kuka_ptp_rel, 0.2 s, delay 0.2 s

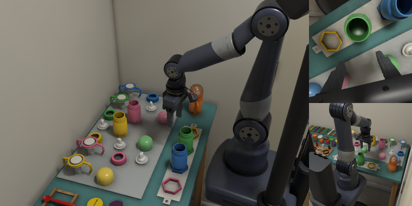R joints -3 6 116 0 58 6, 339 14 133, 0 0 -100, 7 100 0, 61. Torso joints 478. Base. Camera -20 899 883, 37 -73 -58, -90 -44 -1

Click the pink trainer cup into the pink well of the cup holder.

PTP_REL {A1 1.90, A2 6.28, A3 -7.91, A4 0.13, A5 1.71, A6 -4.15}
